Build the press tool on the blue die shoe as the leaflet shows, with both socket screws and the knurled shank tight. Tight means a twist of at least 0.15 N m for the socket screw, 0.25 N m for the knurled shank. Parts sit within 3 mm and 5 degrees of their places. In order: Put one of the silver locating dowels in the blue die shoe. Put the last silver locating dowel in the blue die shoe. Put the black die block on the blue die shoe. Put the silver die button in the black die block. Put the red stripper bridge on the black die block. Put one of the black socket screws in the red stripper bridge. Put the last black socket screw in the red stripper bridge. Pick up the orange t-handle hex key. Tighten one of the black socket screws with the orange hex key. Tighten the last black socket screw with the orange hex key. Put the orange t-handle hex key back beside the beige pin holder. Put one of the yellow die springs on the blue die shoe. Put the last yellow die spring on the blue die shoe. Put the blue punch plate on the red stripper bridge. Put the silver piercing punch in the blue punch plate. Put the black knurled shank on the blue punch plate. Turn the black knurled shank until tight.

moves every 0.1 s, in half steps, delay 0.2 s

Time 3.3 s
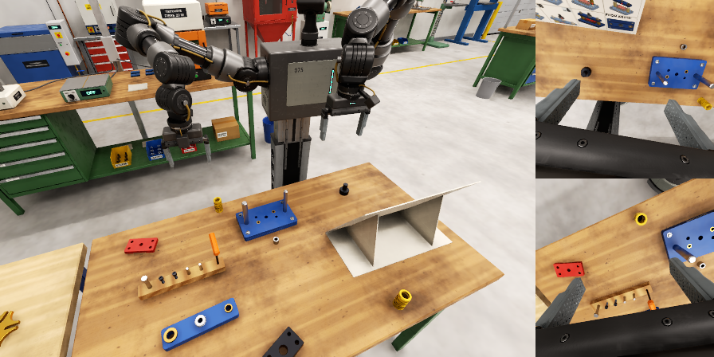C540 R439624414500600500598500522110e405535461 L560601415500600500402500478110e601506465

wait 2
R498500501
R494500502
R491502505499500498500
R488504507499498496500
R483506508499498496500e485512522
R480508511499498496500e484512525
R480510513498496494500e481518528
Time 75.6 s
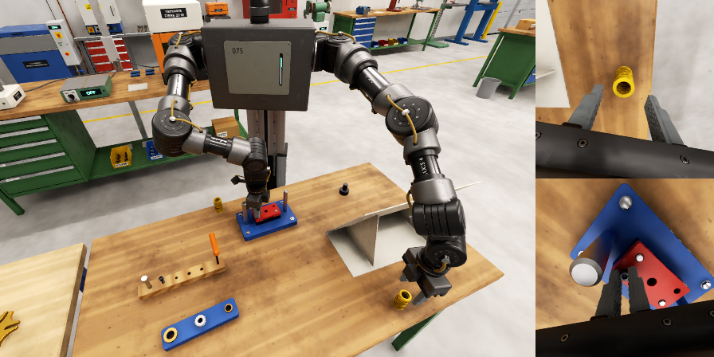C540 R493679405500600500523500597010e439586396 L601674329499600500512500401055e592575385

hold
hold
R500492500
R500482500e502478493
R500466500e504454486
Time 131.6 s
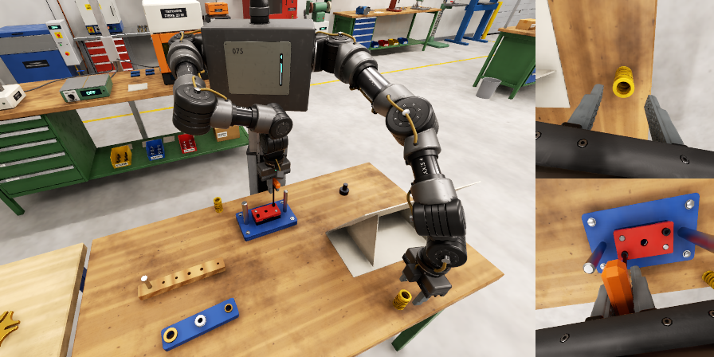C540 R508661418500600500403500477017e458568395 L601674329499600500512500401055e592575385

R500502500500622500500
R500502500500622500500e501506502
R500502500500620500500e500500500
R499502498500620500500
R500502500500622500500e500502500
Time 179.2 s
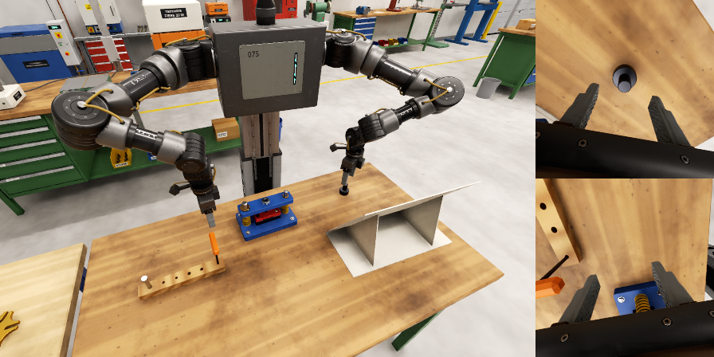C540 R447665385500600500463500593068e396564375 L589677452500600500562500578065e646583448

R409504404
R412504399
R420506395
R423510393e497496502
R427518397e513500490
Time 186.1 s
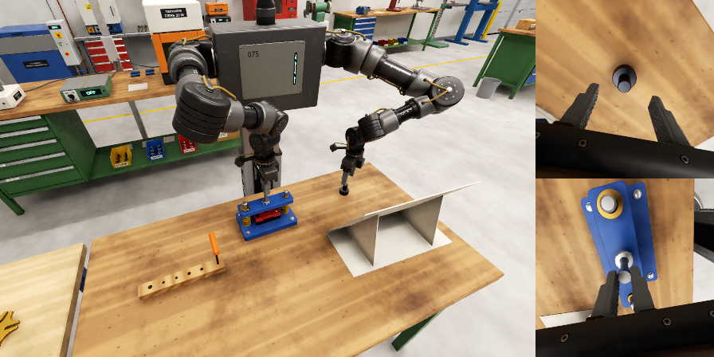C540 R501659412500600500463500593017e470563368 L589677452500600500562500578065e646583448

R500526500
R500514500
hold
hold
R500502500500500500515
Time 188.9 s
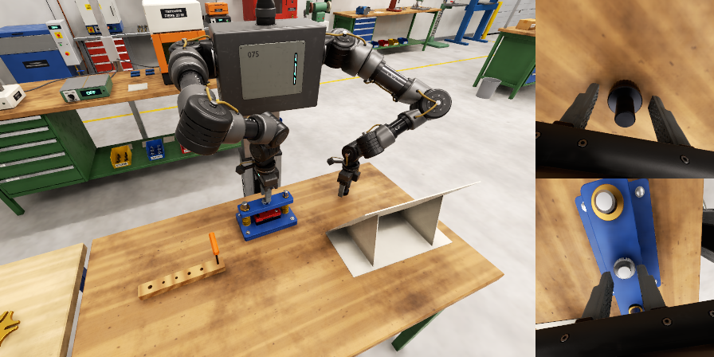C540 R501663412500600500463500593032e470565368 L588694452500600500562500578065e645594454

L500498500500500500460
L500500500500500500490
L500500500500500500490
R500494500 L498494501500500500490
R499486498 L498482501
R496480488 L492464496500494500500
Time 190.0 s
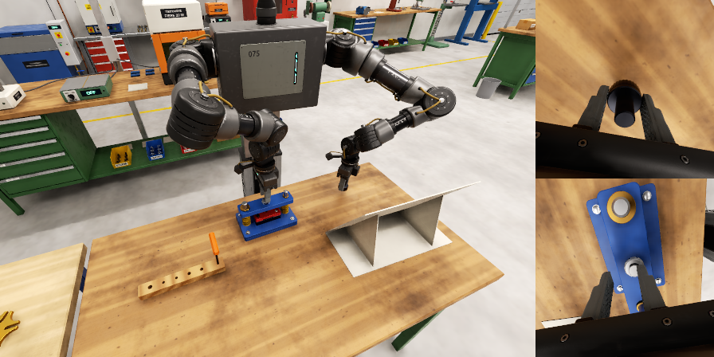C540 R500660404499600500463500593032e460560365 L583683450499600499552501585041e638589438

R470506381e425484493 L396430452502442499500e345422352
R471506383e439486497 L396434452502440499500e340408374
R472506384e450490498 L393438452500440500500e350412407
R473510389e464498500 L390446452500440500500e369428438
R477510403e477502500 L386454450500440500500
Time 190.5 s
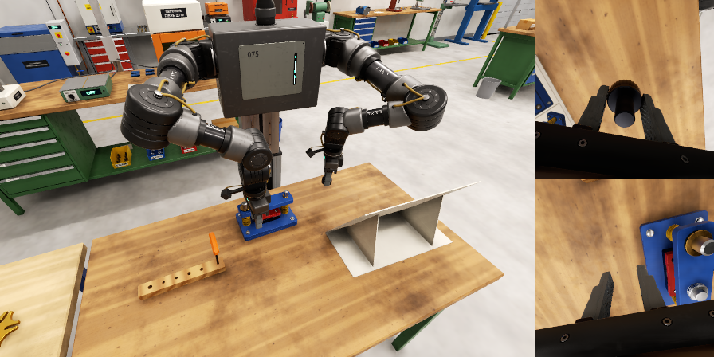C540 R492661374500600501463499593032e442557363 L558665438500600500506500600041e602571406

R483512424e490504500 L385464448500438500500
R489516450 L383472449501438502500
R494518477 L382478448500440503500
R499516496 L382488448498442501500
L384496447498442501500
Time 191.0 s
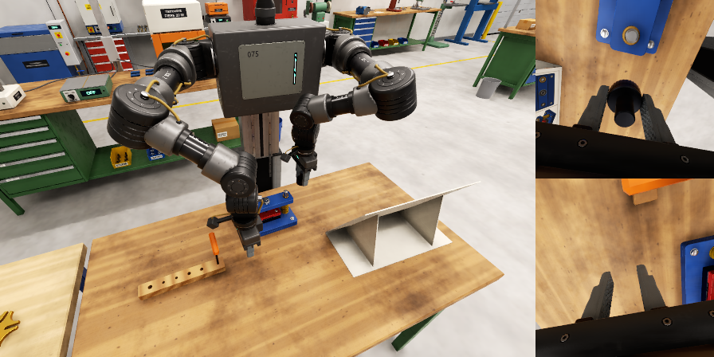C540 R488664354500600501463499593032e440559363 L529655425500600501454499589041e575560398

R500502500 L392508450500446500500
L409520459500456500500
L438528473498470501500
L469530486498484501500e471520505
L492522496
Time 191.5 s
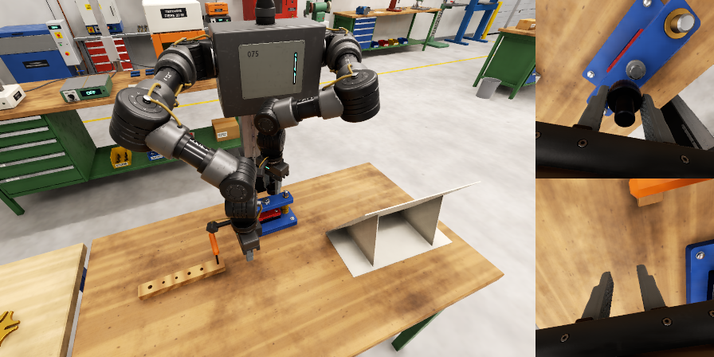C540 R488666354500600500463500593032e440560363 L503657412500600501420500560041e556565399

L502510499
hold
hold
hold
L498508501
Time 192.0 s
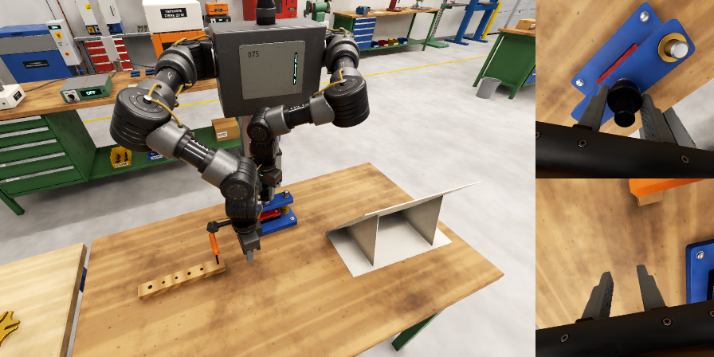C540 R488666354500600500463500593032e440560363 L501661411500600500418500557041e554566399

L500516503
L500520503
L501516502
L500510500
hold
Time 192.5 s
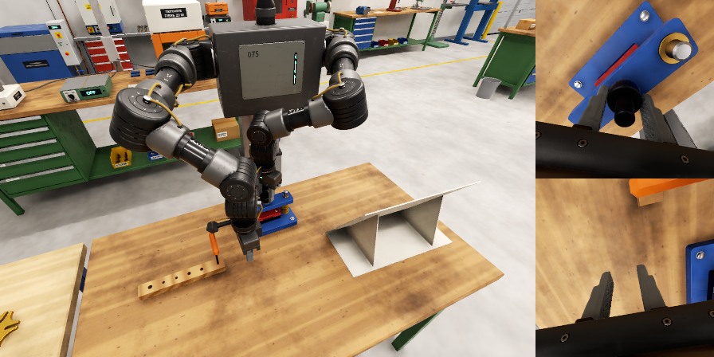C540 R488666354500600500463500593032e440560363 L501664411500600501418500557041e554569399

hold
L500502500498528501500
L500502500498560501500
L500502500500592500500e496500501
L500502500500610500500
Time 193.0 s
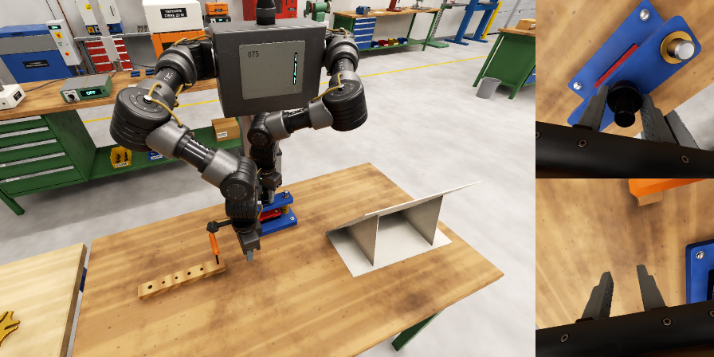C540 R488666354500600500463500593032e440560363 L501665412500600500425500566041e554568399

L500502500500618500500
L500502500500622500500e496502501
L500502500500622500500
L500502500498622501500e503508500
L500502500498622501500
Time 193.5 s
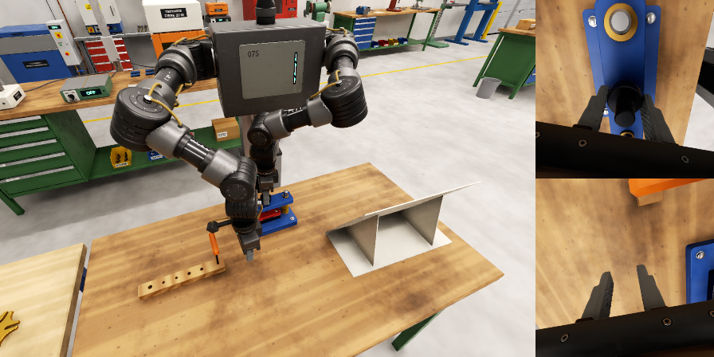C540 R488666354500600500463500593032e440560363 L501665412500600500511500599041e553568399

L499502498498622501500e503508500
L499502498498622501500
L499502498498622501500e503506500
L499502498498620501500e498506501
L499502498498622501500e503504500
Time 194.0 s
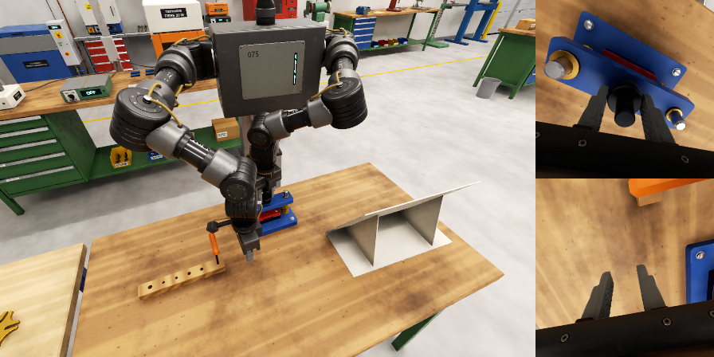C540 R488666354500600500463500593032e440560363 L501665412500600500592500540041e553567399

L499502498498622501500e503506500
L499502498498622501500
L499502498498620501500e503506500
L499502498500622500500
L499502498500620500500e503506500
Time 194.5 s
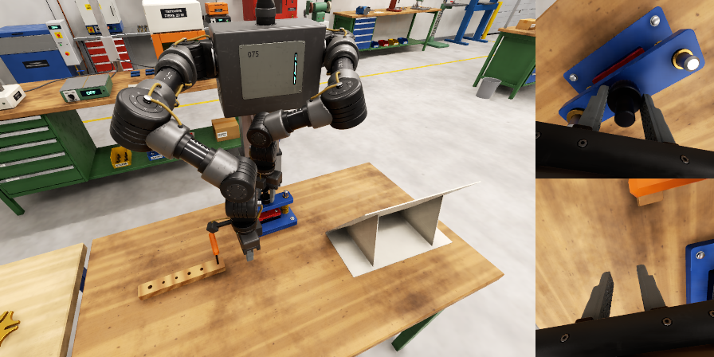C540 R488666354500600500463500593032e440560363 L501665412500600500580500440041e553567399

L499502498500620500500e503506500
L499502498500622500500
L499502498500620500500e500500500
L499502498500622500500
L499502498500622500500e503506500
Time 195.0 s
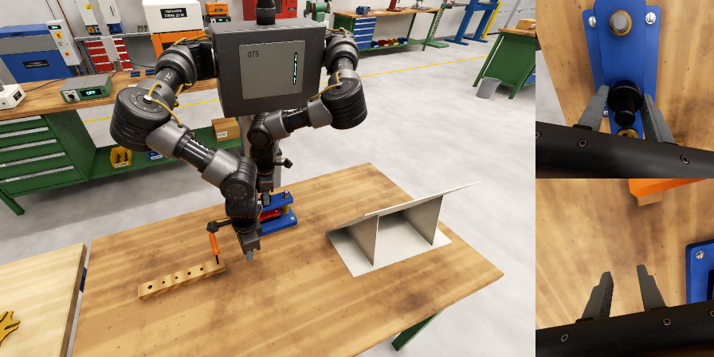C540 R488666354500600500463500593032e440560363 L501665412500600500489500401041e553567399

L499502498500620500500
L499502498500618500500e496500501
L499502498500604500500e503506500
L500502500500582500500
L500502500500550500500
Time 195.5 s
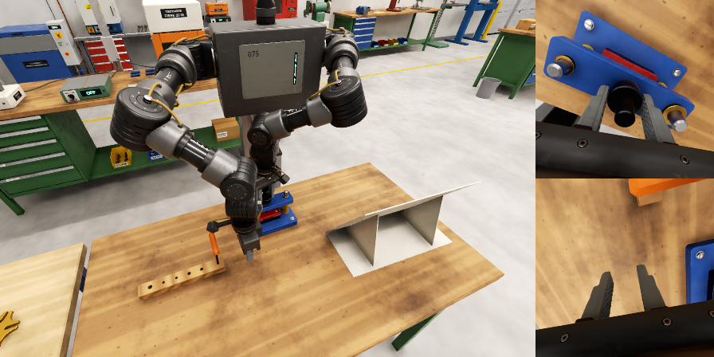C540 R488666354500600500463500593032e440560363 L501665411500600500409500458041e553567399

hold
hold
hold
L500502500500500500515
L500502500500500500512
hold
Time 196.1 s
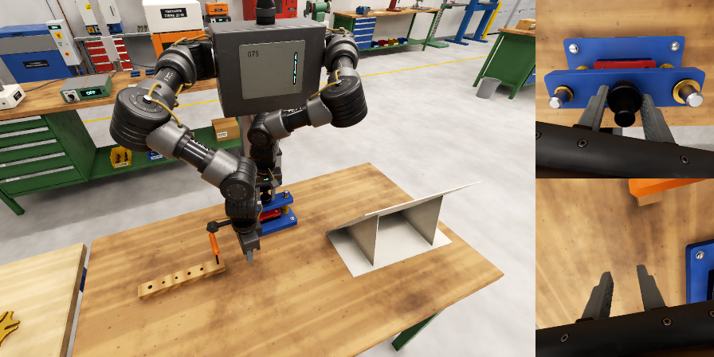C540 R488666354500600500463500593032e440560363 L501665411500600500401500487041e553567399

hold
L498500501500482500500
L498500501500456500500
L500500500500424500500
L502500499500400500500
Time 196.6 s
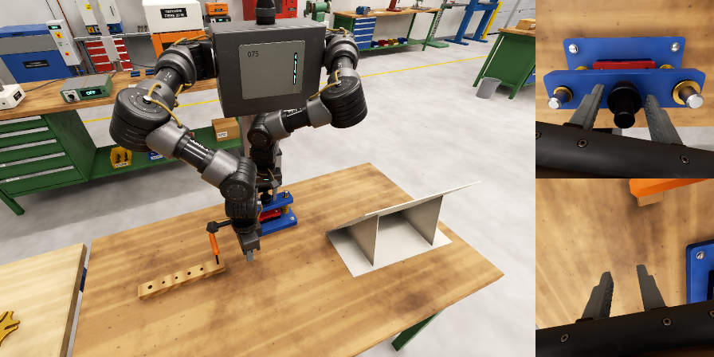C540 R488666354500600500463500593032e440560363 L501665411500600500402500480053e553568399

L502500499500386500500
L500500500500380500500e504516502
L500500500500378500500e503506500
L498498501500378500500e500502500
L500498503500380500500e500500500
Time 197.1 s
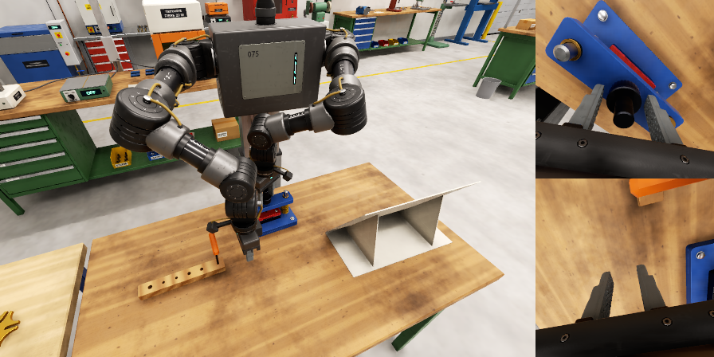C540 R488666354500600500463500593032e440560363 L501665411500600500455500410053e555572400

L501500502500380500500
L500500500500378500500e500498500
L500500500500378500500e500500500
L500498500500378500500e497496500
L501500502500378500500e502496499
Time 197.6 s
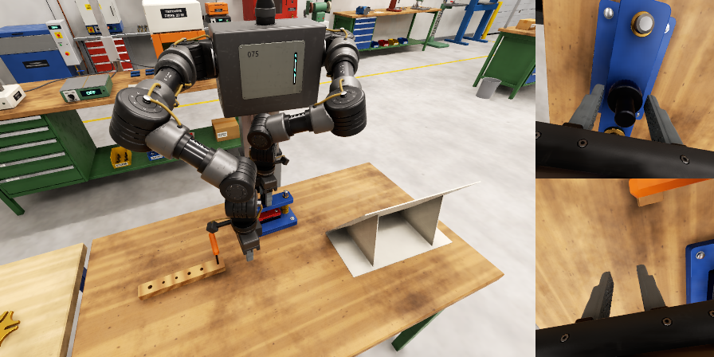C540 R488666354500600500463500593032e440560363 L501665411500600500555500417053e555573400

L502500499500380500500
L500500500500380500500e497496500
L500500500500380500500
L500498500500378500500e494490499
L500500503500378500500e497498500
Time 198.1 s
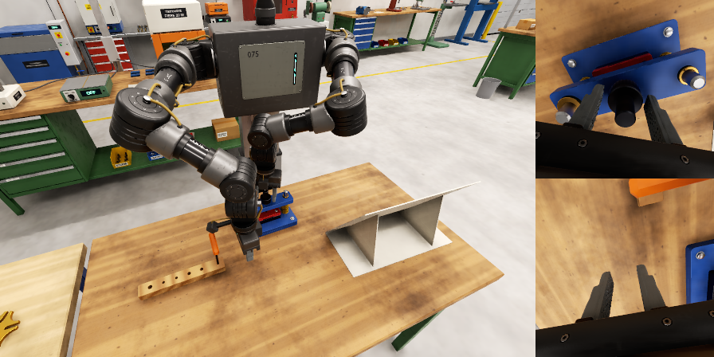C540 R488666354500600500463500593032e440560363 L501665411500600500600500505053e555573400

L500500500500380500500
L498500501501378502500e500500500
L502500499502378499500
L502498499502380499500e494490499
L500500503500380500500e500500500
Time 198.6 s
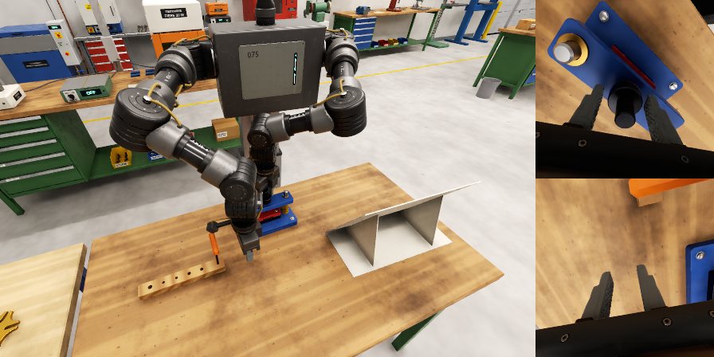C540 R488666354500600500463500593032e440560363 L501665411499600500544501590053e555573400

L500498500500378500500e497496500
L500500503500380500500e500500500
L502500499500388500500
L500500500500406500500e504514502
L500500500500434500500
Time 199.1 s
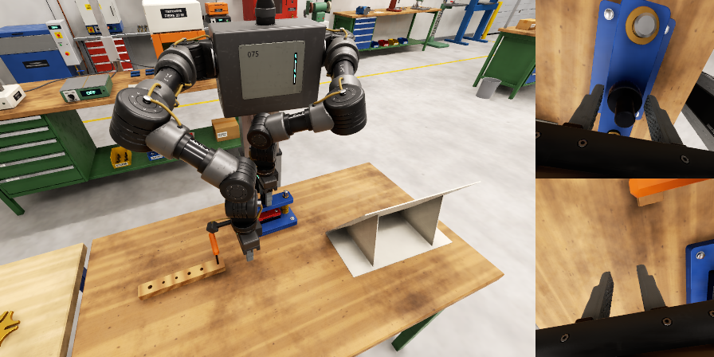C540 R488666354500600500463500593032e440560363 L501665411500600500445500584053e555573400

L500500500500468500500
hold
hold
hold
L501500502500500500460
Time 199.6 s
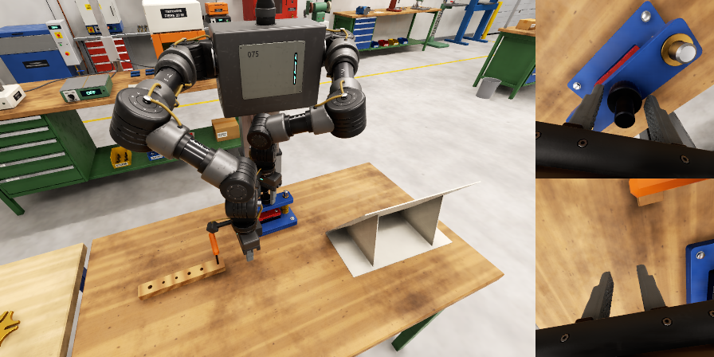C540 R488666354500600500463500593032e440560363 L501665411500600500417500556053e556575400

L501500502500500500460
L500498500500500500460
L500498500500500500460
L500498500500500500490
L500498500500500500490
L500498500500516500490
L500500500500544500500
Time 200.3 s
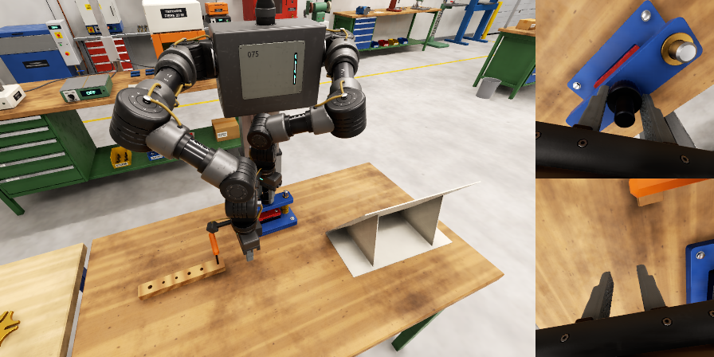C540 R488666354500600500463500593032e440560363 L501665411500600500417500556041e556575400

L500500500500576500500e495478497
L500500500500600500500
L500500500500614500500
L500500500500620500500e488466497
L500500500500620500500e496482498
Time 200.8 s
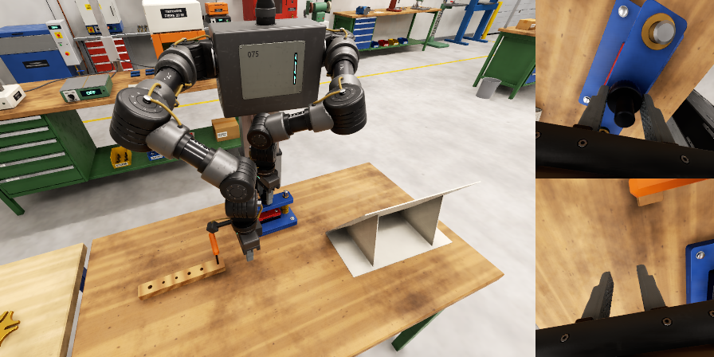C540 R488666354500600500463500593032e440560363 L501665411500600500460500592041e554570399

L500500500500622500500e497494500
L500500500500622500500e500500500
L500500500500620500500e500500500
L500500500500620500500
L499500498500620500500e503504500
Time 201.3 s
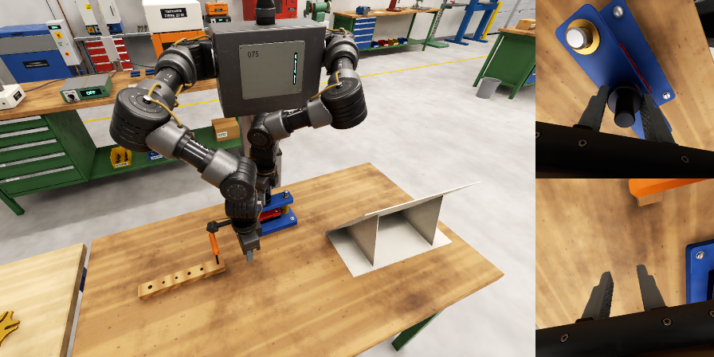C540 R488666354500600500463500593032e440560363 L501665412500600500560500580041e553568399

L499500498500620500500
L499500498500622500500e503506500
L499500498500620500500
L499500498500620500500e504500499
L499500498498622501500e503506500
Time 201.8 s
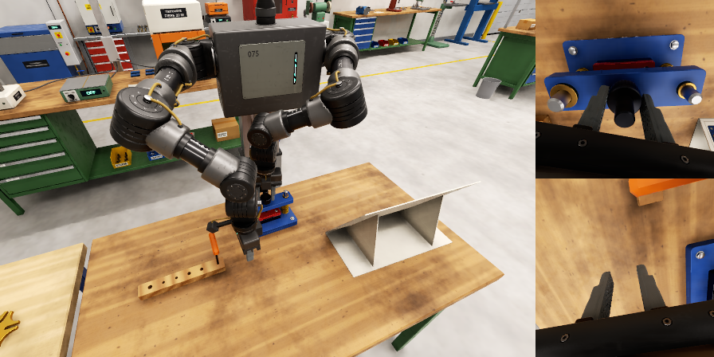C540 R488666354500600500463500593032e440560363 L501665412500600500599500489041e553567399

L499500498498622501500e503506500
L499500498500622500500e503504500
L499500498500620500500
L499500498500620500500e503506500
L499500498498620501500
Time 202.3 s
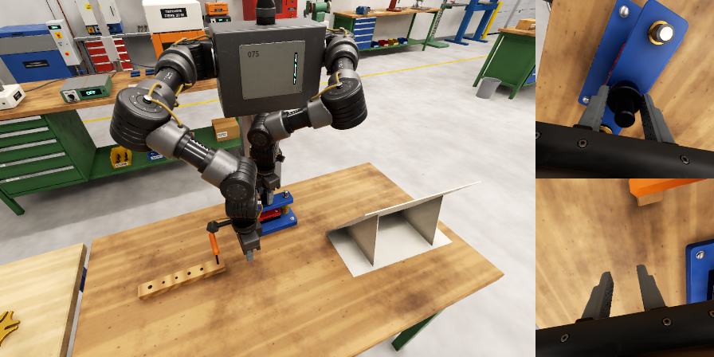C540 R488666354500600500463500593032e440560363 L501665412500600500540500408041e553568399

L497500500500622500500e503506500
L497500500500624500500
L497500500500620500500e500500500
L497500500500620500500e504500499
L497500500500612500500
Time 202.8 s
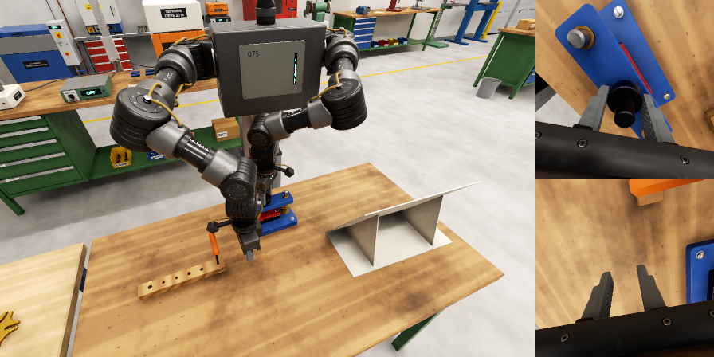C540 R488666354500600500463500593032e440560363 L501665411500600500441500420041e553568399

L498500501500596500500
L498500501500566500500
L498500501500532500500
hold
hold
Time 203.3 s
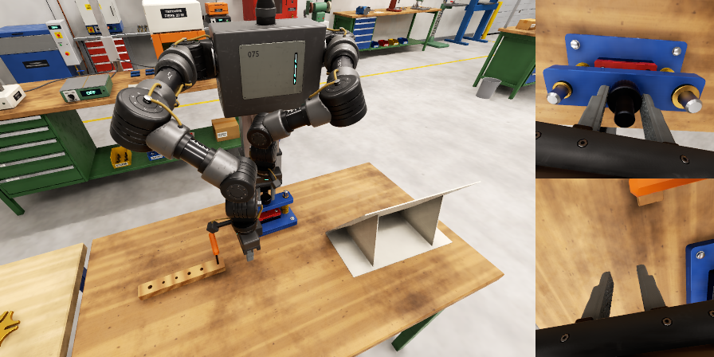C540 R488666354500600500463500593032e440560363 L501666411500600500401500485041e552565399

L500498500500500500514
L498498501500500500512
hold
L500500500
L502500499500496500500
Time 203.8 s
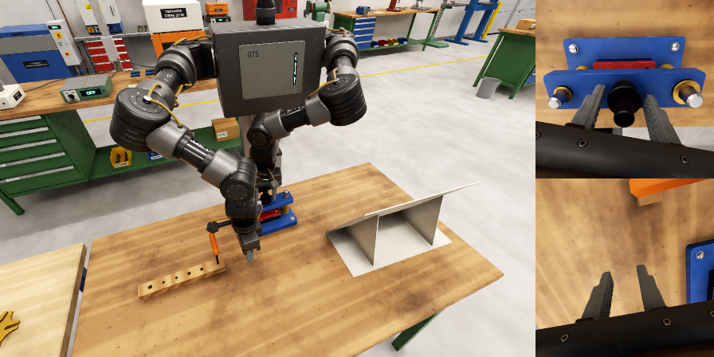C540 R488666354500600500463500593032e440560363 L501665412500600500401500487053e551565399

L502500499500470500500
L500500500500440500500
L500500500500412500500
L501500502500392500500
L501500502500382500500
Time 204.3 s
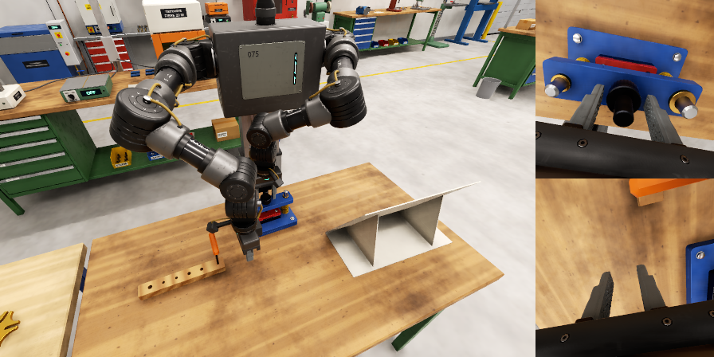C540 R488666354500600500463500593032e440560363 L501665411500600500412500453053e553568399

L500500500500380500500
L500500500500380500500e506510501
L500500500500380500500
L500500500500380500500e500498500
L500500503500378500500e500498500
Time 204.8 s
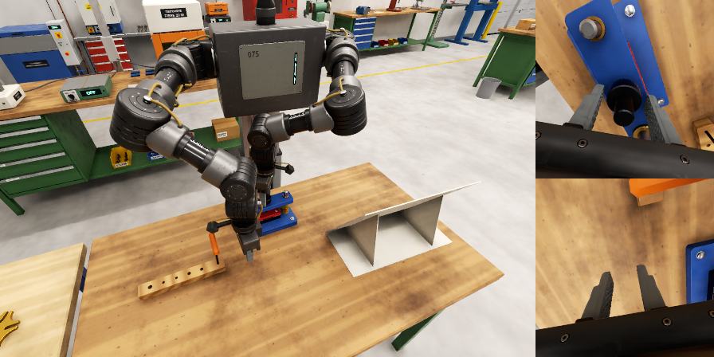C540 R488666354500600500463500593032e440560363 L501665411500600500495500400053e555573400

L500500500500378500500e497496500
L501500502500380500500e497496500
L500500500500380500500
L500500500500378500500e497496500
L500500500500380500500
